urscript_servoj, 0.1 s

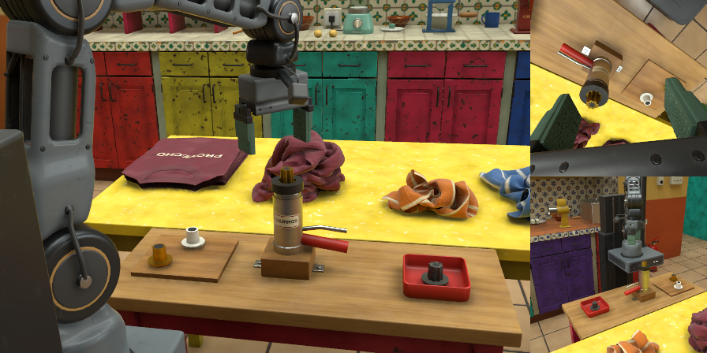R joints 32 3 104 0 73 106, 387 -204 285, 1 0 -100, -67 74 -1, 92. Torso joints 460. Base. Camera -501 -379 564, 91 20 -35, 20 -98 -3
servoj([0.5610, 0.0468, 1.8155, 0.0085, 1.2680, 1.8449])
rq_move(6)
set_torso([0.460])
set_base([0.000, 0.000, 0.0000])

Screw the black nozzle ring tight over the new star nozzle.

servoj([0.5672, 0.0329, 1.8283, 0.0024, 1.2721, 1.8229])
